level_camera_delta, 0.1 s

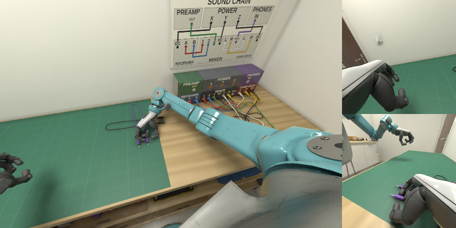R -103 509 330, 19 79 -58, -95 0 -31, 12, tips 17 28 107, 17 66 108, 6 43 74. L -445 391 158, 3 88 47, 76 29 -58, 12, tips 17 -28 107, 17 -66 108, 6 -44 74. Base. Head -33 45. Camera 510, 0 71 71, 100 0 0

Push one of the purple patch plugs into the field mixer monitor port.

R500505501500500500501t500500500i500500500m499500500 L500500500500500500499t499500500i500500500m500500500 B500500500 E499500
